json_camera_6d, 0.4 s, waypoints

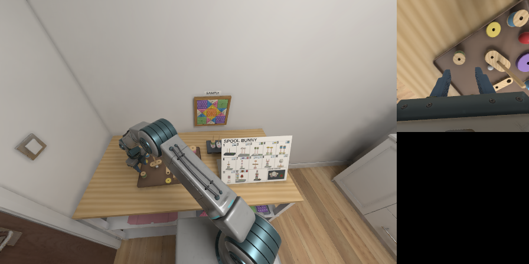R -345 212 855, 1 72 69, 38 -65 66, 46. Base. Camera 1616, 0 -72 -70
{"arm": {"position": [-0.345, 0.212, 0.855], "rotation": [-0.926, -0.255, 0.279, 0.378, -0.645, 0.664], "gripper": 0.046}, "base": [0.000, 0.000, 0.000]}

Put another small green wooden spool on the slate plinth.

{"arm": {"position": [-0.355, 0.268, 0.902], "rotation": [-0.934, -0.246, 0.261, 0.359, -0.650, 0.670], "gripper": 0.046}, "base": [0.000, 0.000, 0.000]}
